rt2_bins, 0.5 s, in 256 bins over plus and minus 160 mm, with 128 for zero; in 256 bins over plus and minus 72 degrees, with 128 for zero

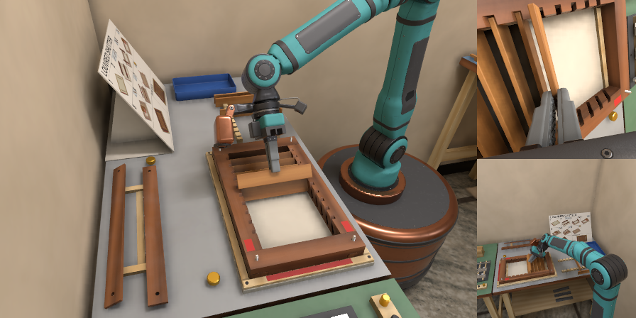R 601 359 85, -6 64 -77, -6 77 64, 5. Camera 793 966 607, -13 -77 -62, -99 16 2

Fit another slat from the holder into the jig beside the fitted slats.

0 128 129 127 128 127 128 255
